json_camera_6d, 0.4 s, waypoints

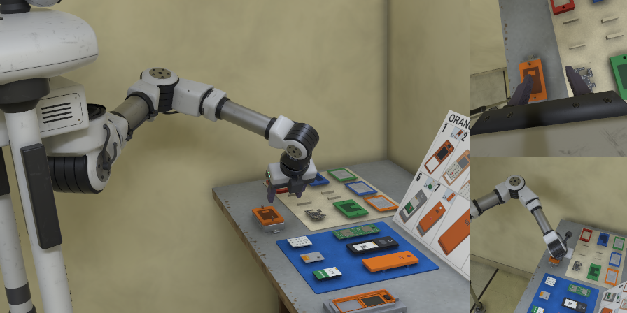R 124 96 1683, -11 58 80, 96 -15 24, 63. Base. Camera 703, -7 -95 -32
{"arm": {"position": [0.124, 0.096, 1.683], "rotation": [-0.258, -0.797, 0.546, 0.960, -0.149, 0.235], "gripper": 0.063}, "base": [0.000, 0.000, 0.000]}

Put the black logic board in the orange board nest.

{"arm": {"position": [0.203, 0.103, 1.701], "rotation": [-0.268, -0.793, 0.547, 0.956, -0.151, 0.250], "gripper": 0.048}, "base": [0.000, 0.000, 0.000]}
